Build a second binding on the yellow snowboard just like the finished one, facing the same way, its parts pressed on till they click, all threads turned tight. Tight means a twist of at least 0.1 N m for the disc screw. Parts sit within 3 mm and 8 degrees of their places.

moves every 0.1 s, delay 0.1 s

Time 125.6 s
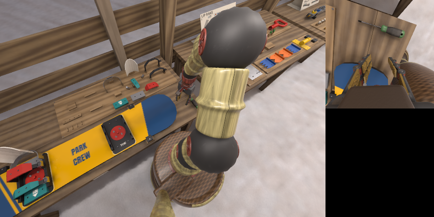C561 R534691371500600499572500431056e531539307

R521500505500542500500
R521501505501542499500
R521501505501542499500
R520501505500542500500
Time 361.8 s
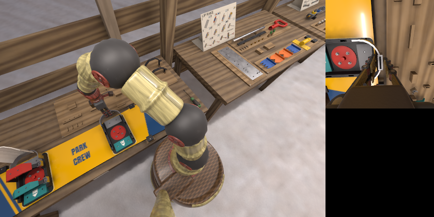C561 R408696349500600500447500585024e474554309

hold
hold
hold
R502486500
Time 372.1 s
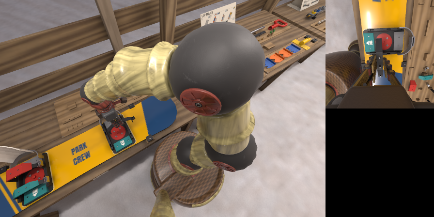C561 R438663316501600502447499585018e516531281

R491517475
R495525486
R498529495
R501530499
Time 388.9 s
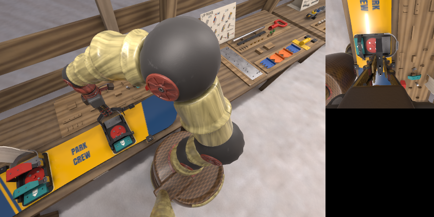C561 R424655329500600502448499585018e506533287

R496525487
R499529495
R500529499
R501525500
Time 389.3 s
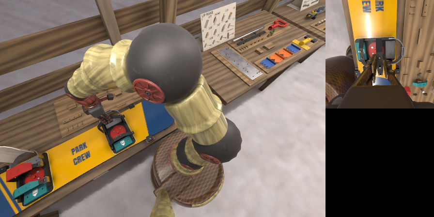C561 R423665324501600501448500585018e501535288

R502514500
R502503499
hold
hold
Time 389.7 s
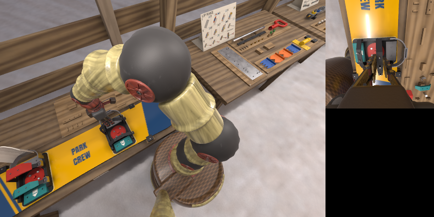C561 R423673323500600501448499585018e498537289

hold
hold
R502499501
R502499503
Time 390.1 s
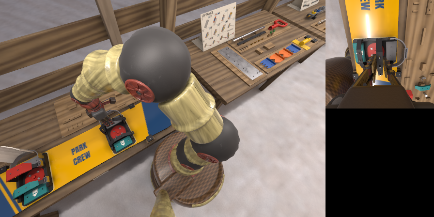C561 R423673323500600501448500585018e497537289

hold
hold
hold
R502502499
R502506500
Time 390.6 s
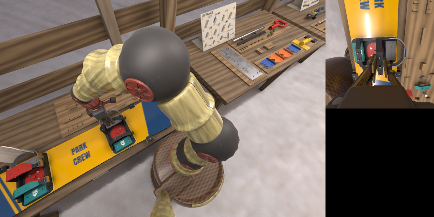C561 R423673324500600501448500585018e497537290

R501508500
R501507500
hold
R502500500
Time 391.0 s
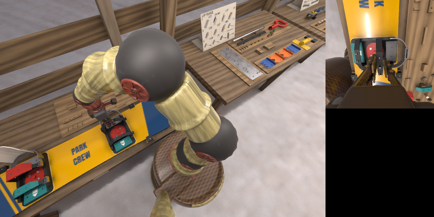C561 R423676324500600501448500585018e495538291

hold
hold
R501502500
R501506499
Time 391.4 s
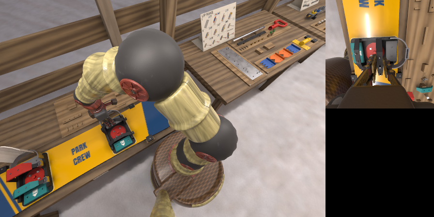C561 R423677324500600501448500585018e495539291

R501508499
R501508500
R502509500
R502510500
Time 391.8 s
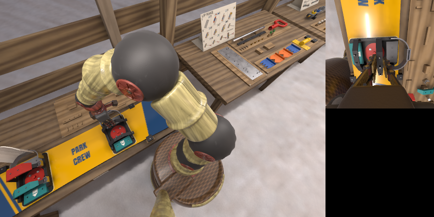C561 R423680324500600501448500585018e493540292

R502514500
R502518500
R502519499
hold
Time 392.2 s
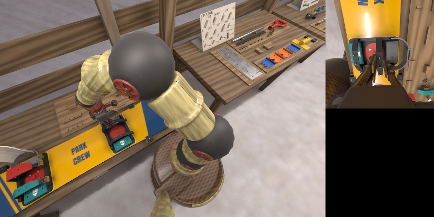C561 R421681325500600501448499585018e490541293

hold
R502511500
R502503500
R502498499
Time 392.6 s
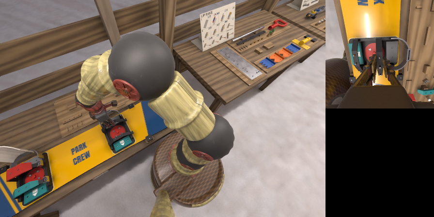C561 R421681325500600501448499585018e490541293

R502496499
R502495500
hold
hold
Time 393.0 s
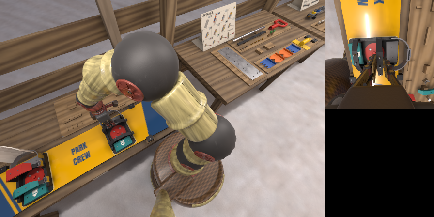C561 R423681324500600501448499585018e493540291

R501497500
R501498500500500500511
hold
hold
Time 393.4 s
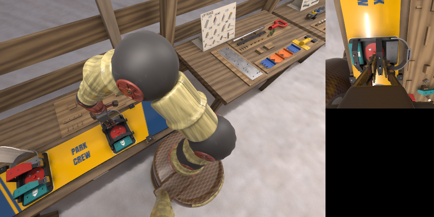C561 R423681324500600501448499585018e493540292

hold
R502499499
hold
hold
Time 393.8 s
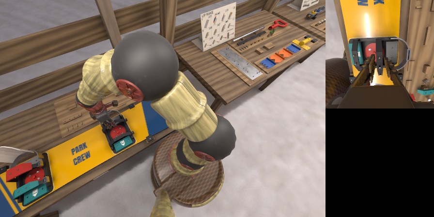C561 R423681324500600501448499585030e493540292

hold
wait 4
R502486499
R503474501500500500517
R505466510500502500500
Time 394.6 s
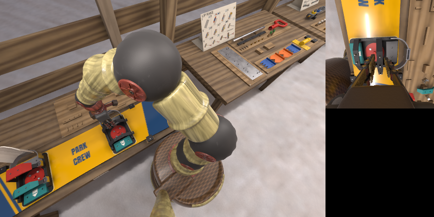C561 R423677324500600501448499585030e495539291

R508468522500505500500
R511483537500509500500
R514502547500511499500
R515513551500512499500
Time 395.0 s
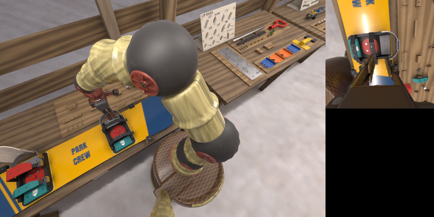C561 R425667333499600501454499589034e500536292

R515514551500512500500
R516514549500512500500
R517513549501512500500
R516514550501512500500
